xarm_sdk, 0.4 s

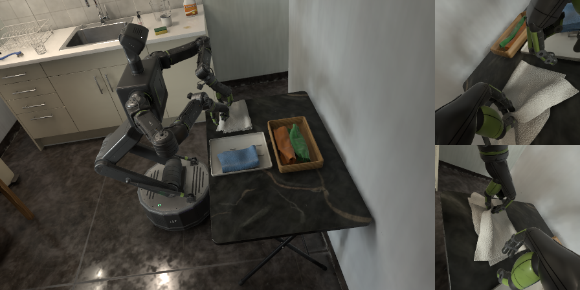R 400 -143 87, 0 0 -100, 71 70 0, 29, tips 15 25 124, 24 68 125, 6 69 125, -10 40 66, -21 39 59. L 425 21 65, 0 1 -100, -94 34 0, 2, tips 16 -40 123, 24 -57 125, 7 -57 125, -10 -43 56, -22 -42 50. Base. Camera 527 -1379 1029, -10 74 -66, 99 0 -15
right.set_servo_cartesian([400.0, -142.6, 87.5, 179.8, 0.1, 134.5])
right.set_gripper_position(256)
right.move_thumb(14.7, 24.8, 123.9)
right.move_index(23.6, 68.5, 125.3)
right.move_middle(6.1, 68.9, 124.8)
right.move_ring(-9.7, 40.3, 65.7)
right.move_little(-20.9, 38.8, 59.4)
left.set_servo_cartesian([425.1, 20.6, 64.7, 179.9, 0.4, -109.7])
left.set_gripper_position(21)
left.move_thumb(15.9, -39.9, 122.8)
left.move_index(24.0, -57.3, 125.4)
left.move_middle(6.7, -57.2, 124.8)
left.move_ring(-10.0, -43.1, 55.8)
left.move_little(-21.8, -41.8, 50.5)
base.move(0.0, 0.0, 0.0)

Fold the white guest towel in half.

right.set_servo_cartesian([400.1, -142.7, 87.6, 179.8, 0.1, 134.5])
right.move_thumb(14.6, 25.1, 123.9)
right.move_index(23.6, 68.7, 125.4)
right.move_middle(6.1, 69.1, 124.9)
right.move_ring(-9.7, 40.3, 66.6)
right.move_little(-20.6, 38.8, 59.4)
left.set_servo_cartesian([437.1, 17.9, 94.3, 179.9, 0.4, -109.2])
left.set_gripper_position(0)
left.move_thumb(16.7, -50.4, 119.0)
left.move_index(22.6, -50.3, 123.0)
left.move_middle(6.1, -51.3, 121.8)
left.move_ring(-10.2, -43.3, 55.7)
left.move_little(-21.1, -41.0, 51.1)
